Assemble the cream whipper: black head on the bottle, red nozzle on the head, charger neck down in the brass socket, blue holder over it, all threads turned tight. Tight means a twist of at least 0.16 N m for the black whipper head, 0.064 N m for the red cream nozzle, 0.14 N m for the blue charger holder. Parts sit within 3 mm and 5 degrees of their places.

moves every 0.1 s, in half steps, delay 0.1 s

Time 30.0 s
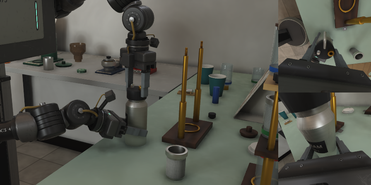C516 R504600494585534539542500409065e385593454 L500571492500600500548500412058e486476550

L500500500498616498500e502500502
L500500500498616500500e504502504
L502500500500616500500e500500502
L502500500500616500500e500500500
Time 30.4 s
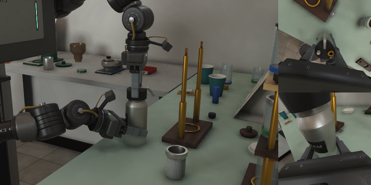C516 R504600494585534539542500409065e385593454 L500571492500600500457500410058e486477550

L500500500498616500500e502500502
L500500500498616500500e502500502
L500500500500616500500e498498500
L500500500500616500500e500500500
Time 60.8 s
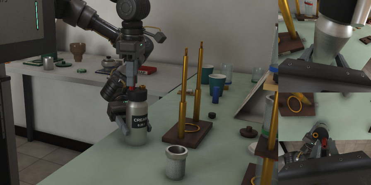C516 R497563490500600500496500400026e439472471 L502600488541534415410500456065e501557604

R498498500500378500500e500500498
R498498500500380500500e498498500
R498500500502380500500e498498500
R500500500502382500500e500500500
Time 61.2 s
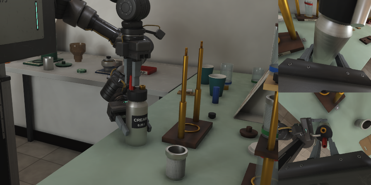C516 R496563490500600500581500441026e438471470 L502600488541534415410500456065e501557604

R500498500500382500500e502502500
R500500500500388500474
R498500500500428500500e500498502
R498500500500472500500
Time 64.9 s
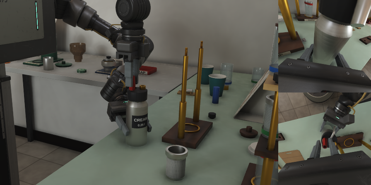C516 R497563490500600500522500598026e441480466 L502600488541534415410500456065e501556604

R500500502500382500500e493470516
R500500502500382500500
R498498500500382500500
R498498500500380500500
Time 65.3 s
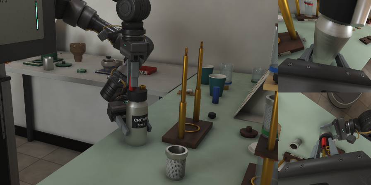C516 R497563490500600500450500586026e439474469 L502600488541534415410500456065e501556604

R500500498500380500500
R500500500500380500500e498492506
R498498500500380500500e500500498
R498498500500382500500e500500498
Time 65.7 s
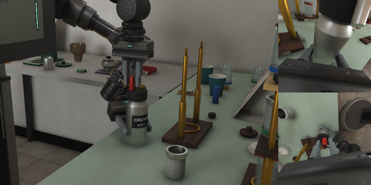C516 R497563490500600500400500507026e439472470 L502600488541534415410500456065e501556604

R498500500500380500500e500498502
R500500500500380500500e500500502
R500498502500380500500e500502500
R500498502500382500500e500502498
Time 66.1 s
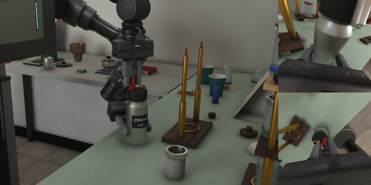C516 R497563490500600500423500437026e439472470 L502600488541534415410500456065e501557604

R498500500500382500500e500500500
R498500498500382500500e500498500
R498500500500380500500e500500500
R500498502500380500500e500500500
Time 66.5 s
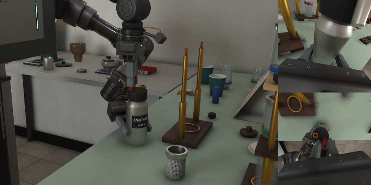C516 R497563490500600500508500400026e439472470 L502600488541534415410500456065e501556604

R500500502500380500500e500502500
R500498500502380500500e500498500
R498500500502382500500e498496500
R498498500500382500500e500500500
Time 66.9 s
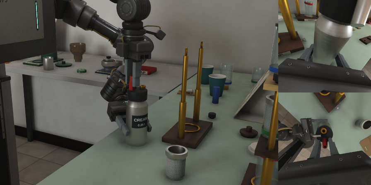C516 R497563490500600500574501433026e439471471 L502600488541534415410500456065e501556604

R498500500500382500500e500502500
R500500500500388500474e500502498
R500500500500426500500
hold
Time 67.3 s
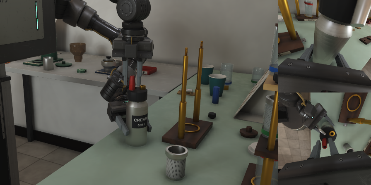C516 R497564490500600500600500501018e439472471 L502600488541534415410500456065e501556604

R498498500
hold
hold
R500498500500508500500
R500498500500548500500
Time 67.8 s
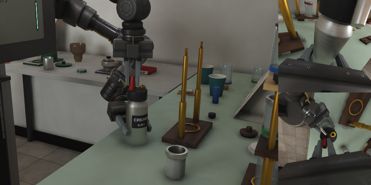C516 R497563490500600500600500501017e439472471 L502600488541534415410500456065e501556604

R498498500500592500500
R498500500500614500500
R498500500500618500500
R498500500500618500500
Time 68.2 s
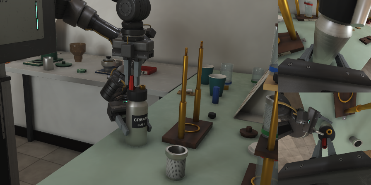C516 R497564490500600500580500440017e440477468 L502600488541534415410500456065e501556604

R498498500500618500500e506518494
R498500500500618500500e502506498
R498498500500620500500e504504502
R498498502500620500500e502502502
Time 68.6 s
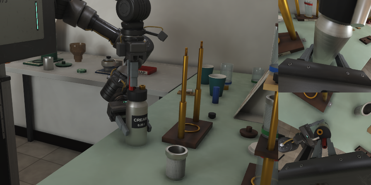C516 R497564490500600500508500400017e441479466 L502600488541534415410500457065e501557604

R498500500500620502500e500498504
R498500500500620502500e500498504
R498498502500618500500e500500500
R498498502500620500500e500498502
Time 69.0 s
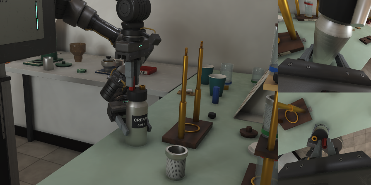C516 R497564490500600500429500429017e441479466 L502600488541534415410500456065e501557604

R498498502500620500500e500500502
R498498502500622500500e500500500
R498500502500620500500e500500500
R500500500500618500500e500500500
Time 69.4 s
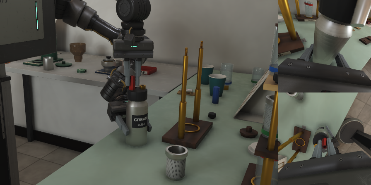C516 R497564490500600500400500508017e441479467 L502600488541534415410500456065e501557604

R500500500500618500500e500502500
R500498500500620500500e500502498
R498498502500620500500e500500500
R498498500500620500500e498496500
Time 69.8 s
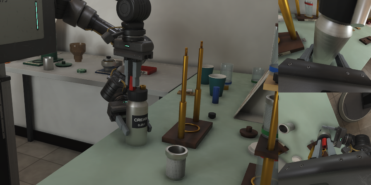C516 R497564490500600500441500581017e441479467 L502600488541534415410499456065e501556604

R498500500500618500500e500502498
R500498500500620500500e500504496
R500500500500612500510
R500500500500572500509
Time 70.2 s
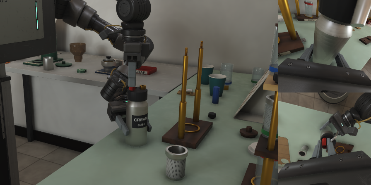C516 R497564490499600500531500595017e441481466 L502600488541534415410499456065e501556604

R500500500500528500500
hold
R498498500500492500500
R498498500500452500500
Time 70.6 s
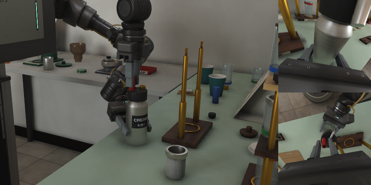C516 R497564490499600500543500590026e441482466 L502600488541534415410500456065e501556604

R498498500500408500500e493474509
R498500502500384500500
R498498502500380500500
R500498502502380500500e491472513
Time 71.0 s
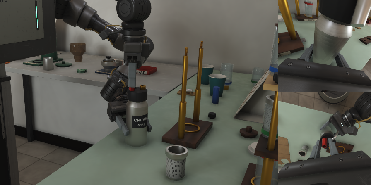C516 R497564490499600500479500598026e440477468 L502600488541534415410500456065e501556603

R500498500502380500500
R498500498500382500500
R500500500500382498500e496490504
R500500500500382500500e498498500
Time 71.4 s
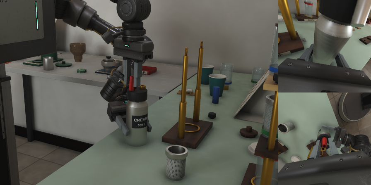C516 R497564490499600500412500548026e439472471 L502600488541534415410500456065e501556604

R500498500500380500500e500500500
R498498500500380500500e500500500
R498498500500380500500e500502496
R498500500500380500500e500502498
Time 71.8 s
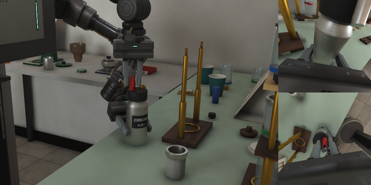C516 R497564490500600500406499465026e439472470 L502600488541534415410500456065e501556604

R500500500500382500500e498498500
R500500500500382500500e498498502
R500498502502380500500e500498500
R498498502502382500500e500500498
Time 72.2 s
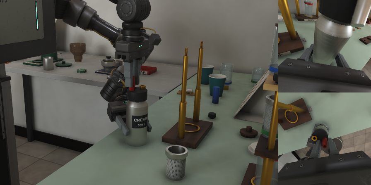C516 R497564490500600500466500406026e439472471 L502600488541534415410500456065e501556604

R498500500500380500500e500502498
R498500500500380500500e500500500
R500498500500380500500e500498502
R500498500500380500500e498498500
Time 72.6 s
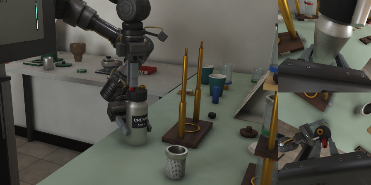C516 R497564490499600500549500413026e439472471 L502600488541534415410500456065e501556604

R498500500500380500500e498500498
R498500500500382500500e500500498
R500500500500388500474e502506496
R500500500502428500500
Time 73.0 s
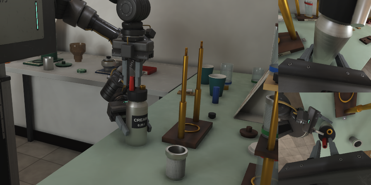C516 R497564490500600500598500480026e439472470 L502600488541534415410500456065e501556604

hold
R498498500500496500500
hold
hold
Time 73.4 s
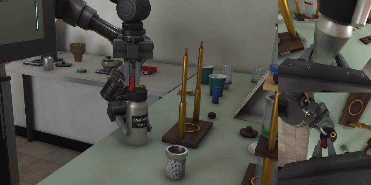C516 R497564490500600500600500502017e439472470 L502600488541534415410500456065e501556603

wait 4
R498498500
hold
hold
R498498500500544500500
R498498500500588500500
R498500500500610500500
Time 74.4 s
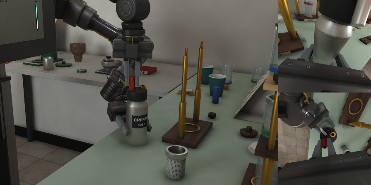C516 R497564490500600500596500472017e439474469 L502600488541534415410500457065e501556604

R498500500500610502500
R498500500500610502500
R498498500500610500500e506518494
R498498500500612500500e502508496
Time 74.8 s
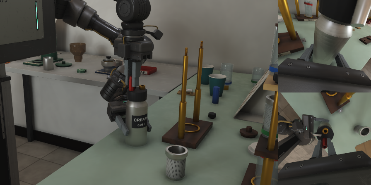C516 R497564490500600500547500412017e441479466 L502600488541534415410500457065e501557604

R498498500500610500500e500500500
R498498500500610500500e500496504
R498498502500610500500e500500500
R498498502500610502500e500500502
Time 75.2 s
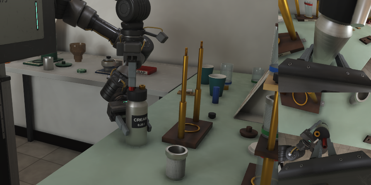C516 R497564490500600500470500405017e441479466 L502600488541534415410500457065e501557604

R498500500500610502500e500498504
R498500500500610500500e500500500
R498498502500610500500e500502498
R498498502500612500500e500498502
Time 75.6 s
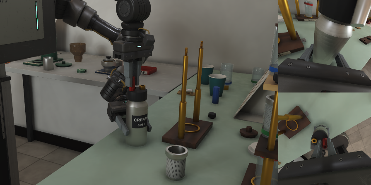C516 R497564490500600500416500446017e441479466 L502600488541534415410500457065e501557604

R498500502500612502500e500500502
R498498502500608502500e500502502
R498498500500608500500e500498502
R498500500500610500500e498496500
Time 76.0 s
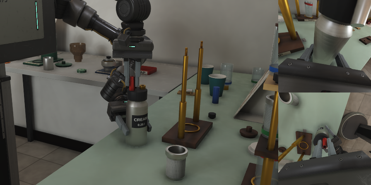C516 R497564490500600500403500522017e441479466 L502600488541534415410499456065e501557604

R498498500500612500500e500500500
R498498500500610500500e502502502
R498498502500606500500e500500500
R498498502500576500500e500494504
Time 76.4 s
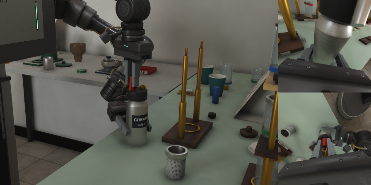C516 R496564490500600500448500585017e441479466 L502600488541534415410499456065e501557604

R498498500500546500500
R498500500502530500500
R500500500500528500500
R500498500500528502500
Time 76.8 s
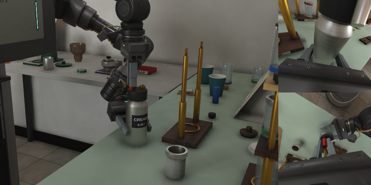C516 R496564490500600500483500599017e441480466 L502600488541534415410499457065e501556604

R500498502500526500500
R498498502500526500500e498494502
R498498500500528500500
R498498500500528500500e498494502
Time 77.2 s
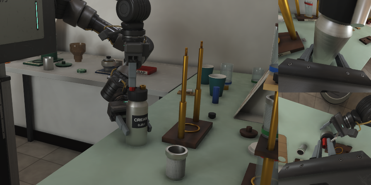C516 R496564490500600500502500600017e441480466 L502600488541534415410499457065e501556604

R500498500500526500500
R500498500500526500500
R500498500500528500500
R498498500500528500500
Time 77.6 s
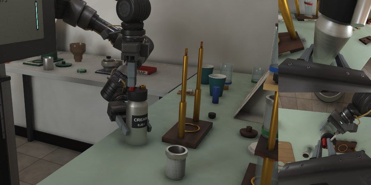C516 R496564490499600500521500598017e441480466 L502600488540534415410499457065e501556604

R500498500500528500500
R498500500500494500500 L500500500500500500500
hold
L498498500
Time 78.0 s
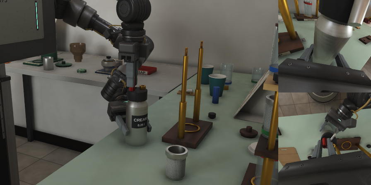C516 R497564490500600500524500597017e441481466 L502600488540534415410500457065e501556604

hold
hold
R500498500500500500514 L500498500500500500534
hold
hold
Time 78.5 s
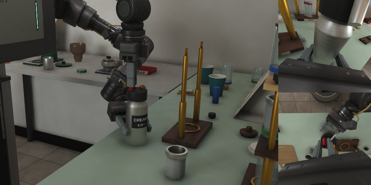C516 R496564490499600500523500597017e441481466 L502600488540534415410500457071e501556604

hold
hold
hold
R500496500 L498500504
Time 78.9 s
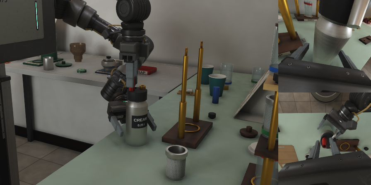C516 R496564490499600500523500597031e441481466 L502600488540534415410500457099e501556604

R498484500 L491494517
R498468502500496500500 L482486535500500502500
R498458502502482496500 L476478558
R496454502503464490540 L477472580504498506460
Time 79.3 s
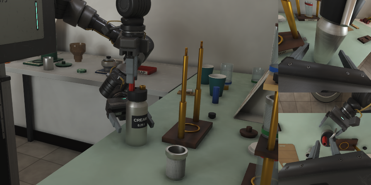C516 R496557490501600501515499599031e440477466 L499596497540535415410499457099e502556610

R492466501503440484540 L490472597511496515460
R490480499503422480540e465466450 L511472606516494525460e526408590
R488490499501414478540e460468446 L531474610518490531460e528376590
R486492499498412476540 L545478611520488531466e520364585
